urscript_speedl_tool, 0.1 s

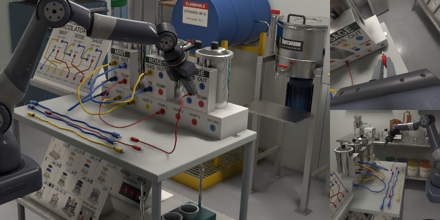R 100 503 1697, 42 85 33, 62 0 -79, 11. Base. Camera 703, 1 32 95, 100 -2 0

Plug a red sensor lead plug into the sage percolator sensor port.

speedl(in_tool([-0.060, -0.138, 0.150, 0.20, 0.00, -0.35]), a=5)
rq_move(255)
set_base([0.000, 0.000, 0.00])
